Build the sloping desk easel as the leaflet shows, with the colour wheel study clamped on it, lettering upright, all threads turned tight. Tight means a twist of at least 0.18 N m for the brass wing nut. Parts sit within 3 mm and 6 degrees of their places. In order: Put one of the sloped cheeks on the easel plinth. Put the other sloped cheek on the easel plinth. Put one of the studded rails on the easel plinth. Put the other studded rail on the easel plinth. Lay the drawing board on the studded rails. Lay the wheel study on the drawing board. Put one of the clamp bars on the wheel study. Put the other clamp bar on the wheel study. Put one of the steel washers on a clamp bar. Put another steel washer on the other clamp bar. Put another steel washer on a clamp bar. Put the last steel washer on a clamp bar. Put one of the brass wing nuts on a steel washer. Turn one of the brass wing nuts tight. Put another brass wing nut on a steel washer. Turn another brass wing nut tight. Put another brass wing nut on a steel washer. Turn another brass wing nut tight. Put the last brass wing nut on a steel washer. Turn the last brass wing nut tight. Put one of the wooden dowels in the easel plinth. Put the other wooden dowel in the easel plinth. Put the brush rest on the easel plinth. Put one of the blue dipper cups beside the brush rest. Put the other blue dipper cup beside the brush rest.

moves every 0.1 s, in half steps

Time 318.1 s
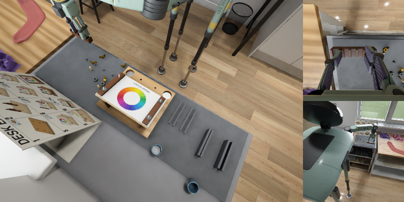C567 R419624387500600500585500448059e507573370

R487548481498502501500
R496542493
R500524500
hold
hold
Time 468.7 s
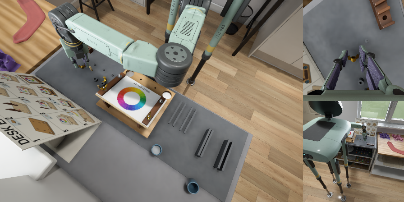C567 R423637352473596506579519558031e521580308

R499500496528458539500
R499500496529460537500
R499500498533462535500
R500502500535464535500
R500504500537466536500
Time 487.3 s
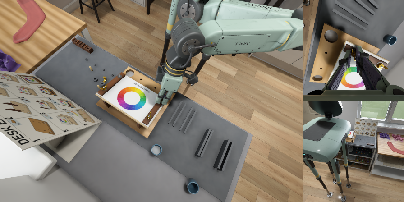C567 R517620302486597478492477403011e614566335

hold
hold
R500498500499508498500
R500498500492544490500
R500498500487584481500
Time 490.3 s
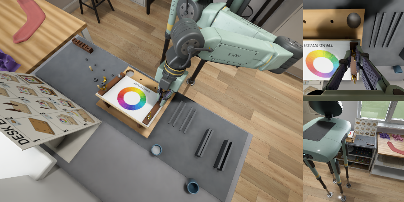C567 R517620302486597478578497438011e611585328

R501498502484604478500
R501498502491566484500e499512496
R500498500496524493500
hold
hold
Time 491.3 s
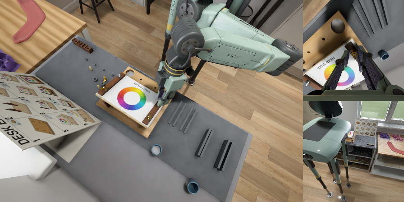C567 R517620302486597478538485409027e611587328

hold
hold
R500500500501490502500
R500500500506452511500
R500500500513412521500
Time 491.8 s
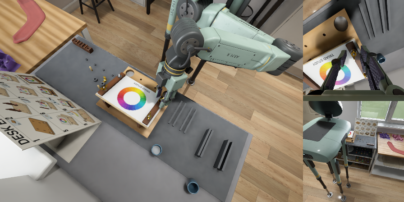C567 R517620302487597478558489419037e611586328

R500498500516394524500
R499498498517388526500
R499500498515390525500
R500500500515388527500
R500500500515390527500
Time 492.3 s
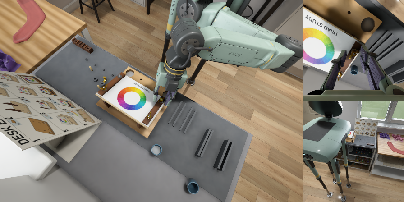C567 R517619302486597478599516506037e611584329

R500500500517388526500
R500500500516390524500
R502500499515390525500e503494503
R502500499515390525500
R502500499515390527500
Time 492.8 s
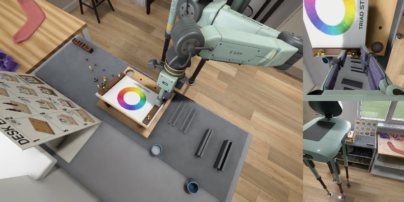C567 R517619302487597478543526587037e612581330

R500500500517388526500
R500500500515390525500
R500500500515390525500
R501500502515392527500
R501500502517390526500
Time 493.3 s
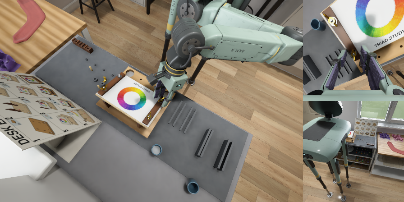C567 R517619302486596478446511583037e613577331

R500500500517388526500
R500500500516388524500e501490502
R500500500515390525500
R500500500515390525500
R501500502515388527500
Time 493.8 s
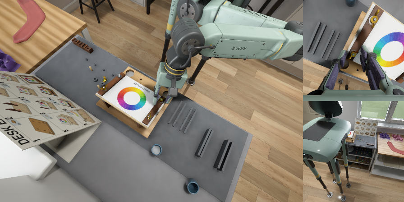C567 R517620302487597478401486498037e613574332

R501500502515388527500
R500500500517390526500
R500500500516390524500
R500500500516390524500
R500500500515390525500e500482506
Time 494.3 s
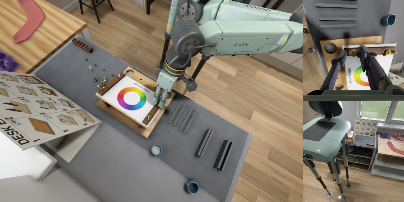C567 R517620302487597478455474415037e613568334

R498500501515398525500
R498500501509440514500
hold
hold
R500500500500500500463
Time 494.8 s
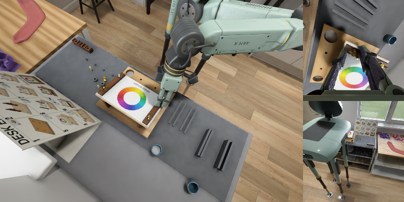C567 R517620302487597478491477403037e613565335

hold
hold
hold
hold
hold
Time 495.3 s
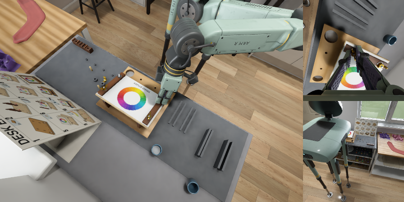C567 R517620302487597478491477403012e613565335

hold
hold
hold
R500500500496528495500
R500500500491572484500
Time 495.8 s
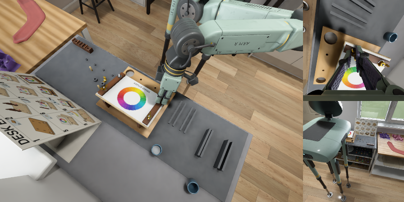C567 R517620302487597478477476406011e613566335

R500500500486600477500
R500498500484610476500
R500498500484610476500
R502500499484612476500
R500500500485610475500e501528491
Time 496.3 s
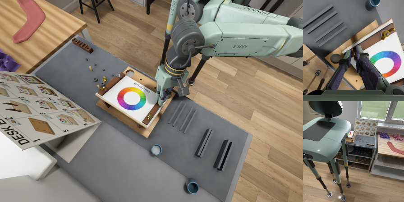C567 R517620302487597478406481473011e613571333

R500498500485612475500
R499498498485610475500
R499498498484612476500
R500498500484610476500
R500498500485612475500
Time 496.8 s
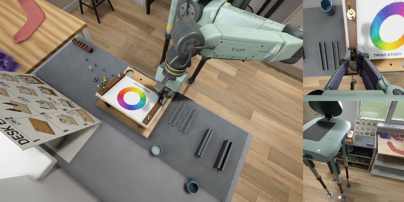C567 R517619302487596477425505566011e613576332

R500500500485608475500
R500500500485612475500
R500498500485612475500
R500498500485610475500
R498498501483610474500
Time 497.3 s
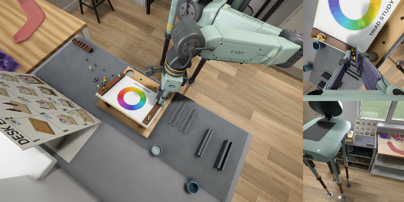C567 R517620302486597478517524596011e613579330

R498498501483610474500
R500498500485608475500e496518493
R500500500485608475500
R500500500485610473500
R501500502483612474500
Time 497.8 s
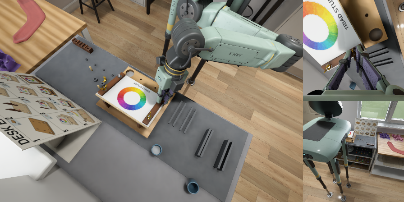C567 R517619302486597478592521533011e612583329

R500500500484608476500
R501500502483612474500
R500498500485610473500
R501498502485610473500
R500498500483610474500
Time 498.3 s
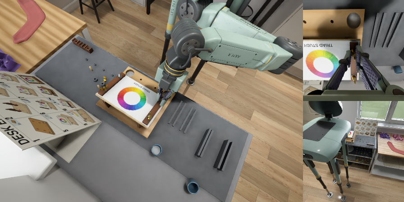C567 R517620302486597479578497438011e611585328

R501500502484610476500
R500500500487582481500
R500498500493538492500
hold
hold
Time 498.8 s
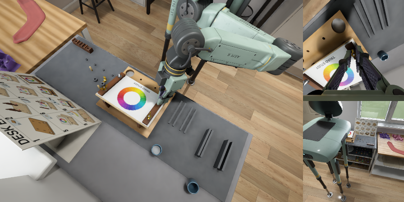C567 R517620302486597478541485410011e611586328

R500498500500500500526
hold
hold
hold
hold
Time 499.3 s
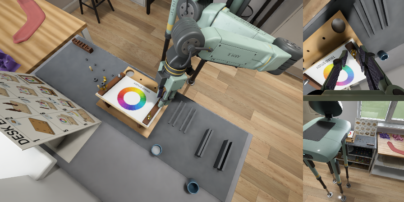C567 R517619302486597478541485410035e611586328

hold
hold
R500500500504472505500
R500500500509430516500
R500500500514400523500e503498501
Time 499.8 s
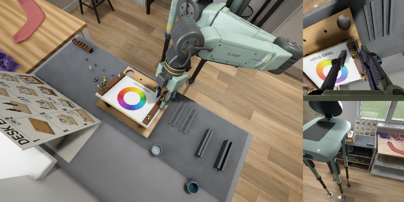C567 R517619302486597478568493427037e611585328

R500500500517392526500
R499500498517390526500
R499500498515390525500
R500500500515390525500
R500500500516390524500
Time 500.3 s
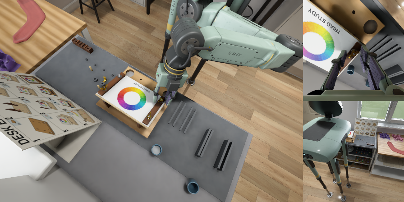C567 R517619302486597478597518518037e612583329

R500500500517388526500
R500500500515390527500e503498503
R502500499515392525500
R502500499516390524500
R502500499516390524500
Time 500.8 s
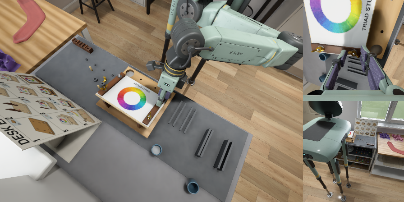C567 R517619302487597478531525592037e612581330

R500500500515390525500
R500500500515390525500
R501500502515390527500
R503500501515392527500
R500500500515388527500
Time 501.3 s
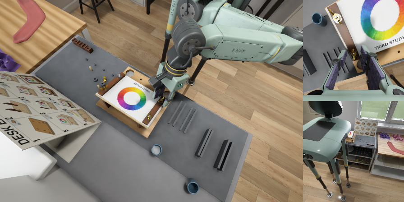C567 R517619302486597478436508576037e613577331

R500500500516392524500
R500500500516390524500e501490502
R500500500515390525500
R501500502515388525500
R501500502515392525500
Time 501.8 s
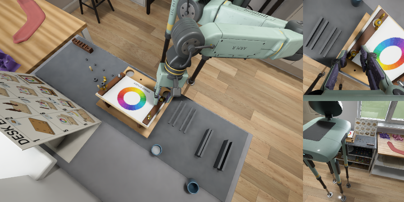C567 R517619302487597478402483486037e613573332

R500500500515392527500
R498500501517392526500
R498500501517388526500
R498500501516392524500
R500500500515390525500e500482506
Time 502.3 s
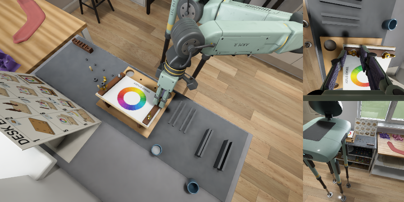C567 R517620302486597478464475410037e613568334

R500500500511418520500
R500500500505462509500
hold
hold
R500500500500500500463
hold
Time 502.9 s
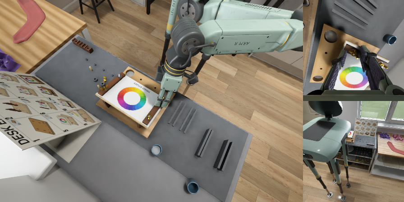C567 R517620302486597478491476403037e613566335

hold
hold
hold
hold
hold
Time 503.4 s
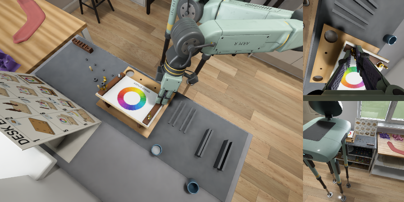C567 R517620302486597478491476403012e614566335

hold
hold
hold
R500498500499510498500
R500498500492552488500
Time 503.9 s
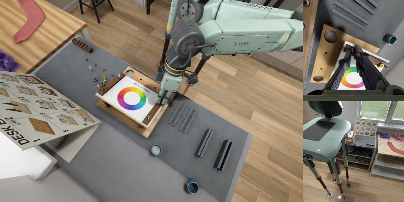C567 R517620302486597478488476404011e613566335

R502500499487594479500
R502500499483616474500
R500498500482620472500
R500498500482618472500e499526490
R500500500483618474500
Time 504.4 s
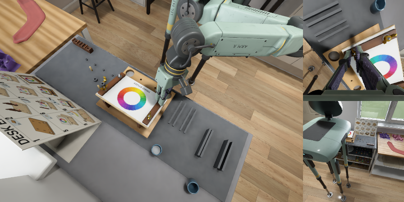C567 R517619302487597478411478460011e613571333

R500500500485618473500
R499498498483618474500
R499498498483620474500
R500498500483618474500
R500498500483616474500
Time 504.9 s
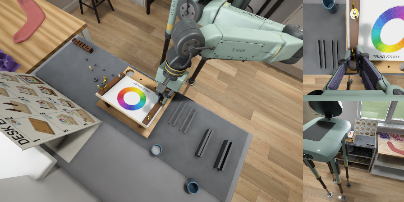C567 R517620302486597478421503562011e613576331

R500498500483616474500
R500500500485620473500
R498500501485618473500
R498498501483616474500
R498498501482620472500e495520491
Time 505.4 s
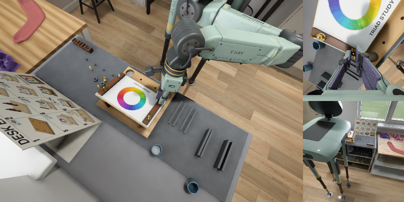C567 R517620302486597478517524596011e612580330

R500498500482620472500
R500500500483620474500
R500500500483620474500
R499498503484618472500
R498498501482620472500
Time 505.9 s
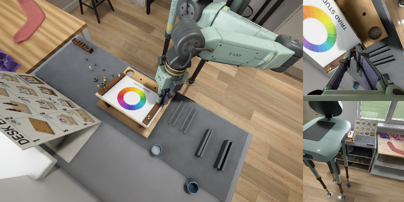C567 R517620302486597478595519524011e612584329

R500500500483618474500
R501500502483616474500
R501498502482618472500
R501498502482618472500
R500498500485606475500
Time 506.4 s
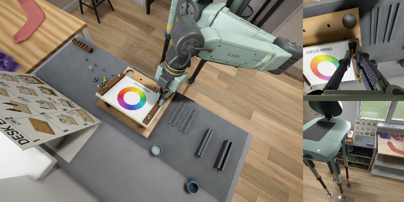C567 R517620302486597478567493426011e611586328

R500498500491564484500
R500498500496524495500
hold
hold
R500498500500500500526
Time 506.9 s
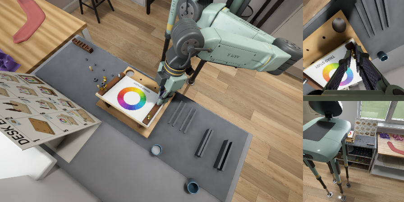C567 R517620302486597478543486411011e611586328

hold
hold
hold
hold
hold
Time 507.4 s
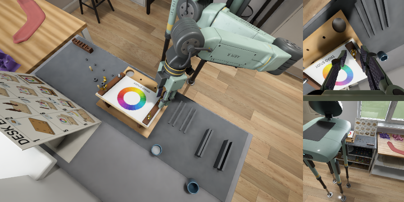C567 R517619302486597478543486411037e611586328

R500500500501490502500
R500500500506454511500
R500500500511418520500e498498501
R500500500514400523500
R500500500516400522500
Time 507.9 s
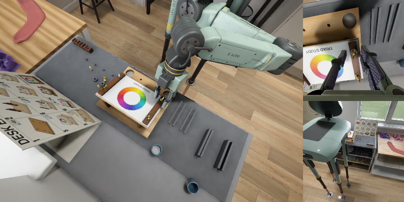C567 R517619302486596478581498441037e611585328

R500500500516396524500
R499500498515394525500
R500500500515396525500
R502500499514398523500
R502500499514398523500
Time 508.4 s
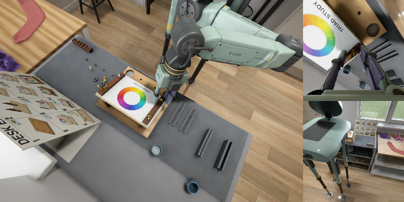C567 R517619302486597478593520530037e612583329

R500500500515396525500e501498502
R500500500515394525500
R502500499516396524500
R502500499515398525500
R500500500513408521500
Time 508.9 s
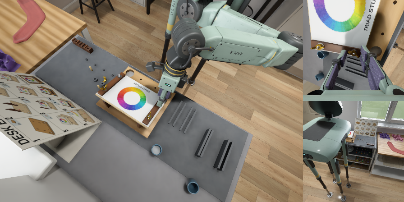C567 R517619302486597478525525594037e612581330

R500500500508442512500
R500500500504478505500
R500500500
hold
R500500500500500500463
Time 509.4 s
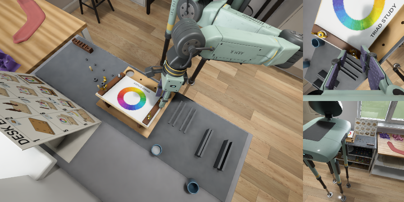C567 R517619302486597478499522598037e613580330

R500500500
hold
hold
hold
hold
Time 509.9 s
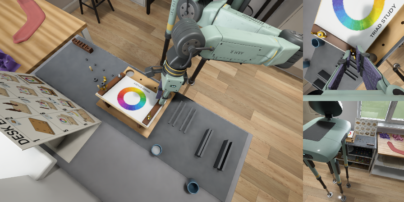C567 R517619302486597478498522598012e613580330

hold
hold
hold
hold
R500500500497512497500
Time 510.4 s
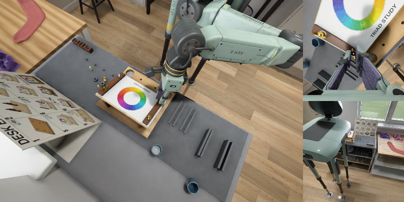C567 R517619302486597478498522598011e613580330

R500500500492552488500
R500500500487592479500
R498500501485612473500
R498500501485616473500
R500500500485614473500
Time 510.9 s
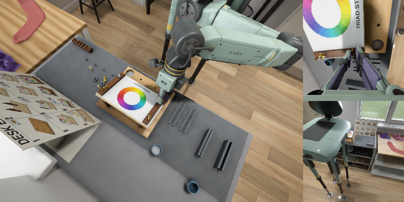C567 R517619302486597478569525568011e612582329

R500500500483616474500
R500500500483616474500
R500500500485614473500e494512494
R501500502485614473500
R501500502485608475500
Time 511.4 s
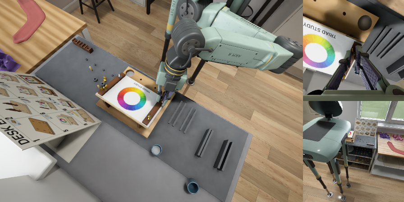C567 R517619302486597478596508472011e611585329

R501500502490568482500
R501500502496528493500
hold
hold
R500500500496520495500
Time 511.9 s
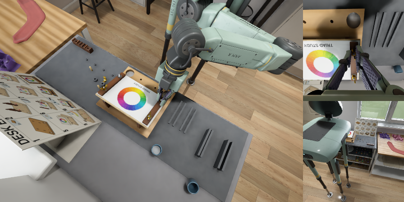C567 R517620302486597478584500445011e611586328

R500500500495536491500
R500500500495530491500
hold
hold
R499500503499504498515
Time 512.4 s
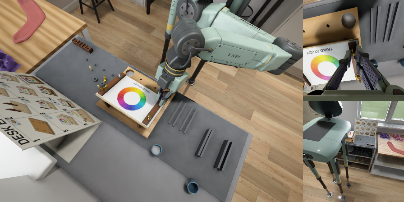C567 R517619302486597478574495432011e611586328

hold
hold
hold
hold
hold
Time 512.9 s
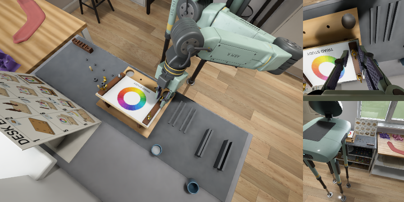C567 R517620302486597478572494431026e611586328

R503480503
R503462509501496502500
R484458520506474504500
R460468530511450509500
R434484537515426512500
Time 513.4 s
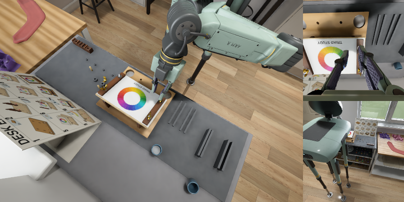C567 R512611307487597479587501451026e607579326

R418496540518408515500
R416504539518398515500
R423506536518398515500
R427506535518396515500
R431504533517396513500
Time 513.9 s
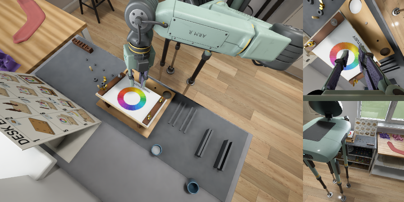C567 R491613317491598485591514539026e588564316

R432504531515396512500
R432504531514394510500e422486475
R436504530514396510500e420500476
R436504530513396508500e423504477
R435504532511396507500e421498484
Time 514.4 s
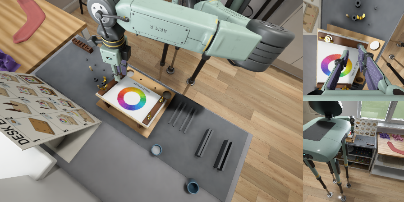C567 R474613325495600491519510598026e567559311

R433504533511396507500e421496490
R430504532510396505500e417504492
R427506535509394503500e415498497
R427520535509394501500e415510497
R434536530508396499500e421520497
